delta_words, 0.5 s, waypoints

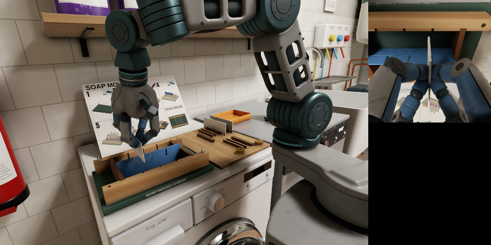R -137 187 465, -16 95 26, -95 -22 21, 2, tips 0 -11 155, 10 0 156, 0 10 157, -11 0 156. Base. Camera 327, -2 30 95, 100 7 0

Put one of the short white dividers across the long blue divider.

R left 4 down 8 near 3 tipaway 0 close 2t500521487i465500471m500463470r535500472 B500500500
